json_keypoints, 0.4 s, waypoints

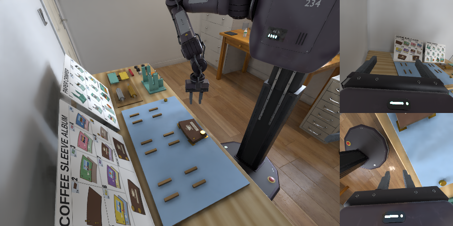R 258 -265 51, 0 0 -100, 77 -64 0, 36. L 402 294 271, 86 -51 -7, -49 -86 14, 110. Base. Camera 803 205 571, -47 -60 -64, -77 64 -3
{"right": {"points": [258.3, -264.8, 170.8, 236.6, -247.0, 50.9, 279.5, -282.7, 50.8]}, "left": {"points": [299.0, 354.6, 279.4, 370.0, 238.1, 279.7, 434.3, 349.6, 261.8]}, "base": [0.0, 0.0, 0.000]}

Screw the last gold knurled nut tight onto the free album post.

{"right": {"points": [338.4, -402.6, 175.9, 316.7, -384.8, 56.0, 359.6, -420.4, 55.9]}, "left": {"points": [299.1, 354.1, 279.4, 370.1, 237.5, 280.0, 434.3, 349.0, 261.8]}}
